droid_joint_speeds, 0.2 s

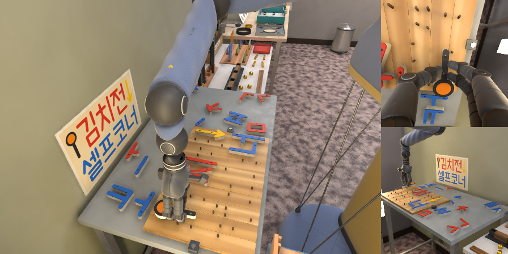R joints 83 -1 -104 76 -71 -3 92, 752 220 69, 1 5 -100, 26 96 5, 9, tips 0 -16 177, 15 16 178, -15 16 178. Torso joints 822. Base. Camera 685 655 724, 4 -78 -62, -100 0 -5

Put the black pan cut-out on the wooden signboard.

[-0.05, -0.12, -0.02, -0.17, 0.06, 0.00, 0.13, 1.00, 0.000, 0.000, 0.000, 0.000, 0.000, 0.000, 0.000, 0.000, 0.000, 0.005, 0.000, 0.000, 0.00]
